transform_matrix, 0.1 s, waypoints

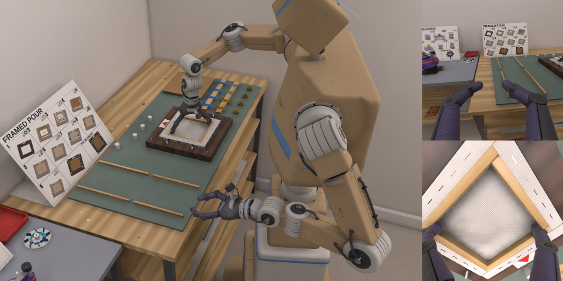R 421 -376 839, 7 -3 -100, 87 49 5, 126, tips 0 -91 130, 0 79 144. L 330 179 969, 91 -33 -27, -34 -94 0, 34, tips 0 25 146, 0 -25 146. Base. Camera 232 1118 1937, 5 -79 -61, -100 -7 1
right matrix: -0.484 0.872 0.074 0.421 0.873 0.487 -0.026 -0.376 -0.059 0.052 -0.997 0.839; gripper: 0.126; thumb: 0.000 -0.091 0.130; index: 0.000 0.079 0.144
left matrix: 0.252 -0.339 0.906 0.330 -0.090 -0.941 -0.327 0.179 0.964 0.001 -0.268 0.969; gripper: 0.034; thumb: 0.000 0.025 0.146; index: 0.000 -0.025 0.146
base: 0.000 0.000 0.000

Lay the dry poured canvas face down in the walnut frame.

right matrix: -0.485 0.872 0.074 0.421 0.873 0.488 -0.027 -0.376 -0.059 0.052 -0.997 0.833; thumb: 0.000 -0.126 0.095; index: 0.000 0.129 0.090
left gripper: 0.035
